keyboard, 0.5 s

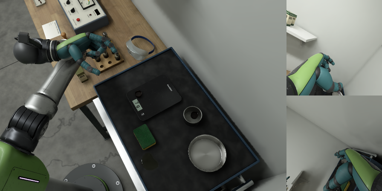R -189 688 2, 28 -8 96, 96 8 -27, 96, tips 15 -12 123, 21 106 124, 4 106 125, -13 107 122, -28 104 102. L -150 524 375, 80 29 -53, -58 17 -79, 44, tips 15 -6 124, 16 -85 125, 6 -44 75, -10 -40 66, -21 -39 60. Camera 1949, -7 89 44, 100 8 0

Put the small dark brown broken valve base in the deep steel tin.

L> d3 f59 w15 i18 e9 j3 x30 thumb 0 -16 0 index 0 18 0
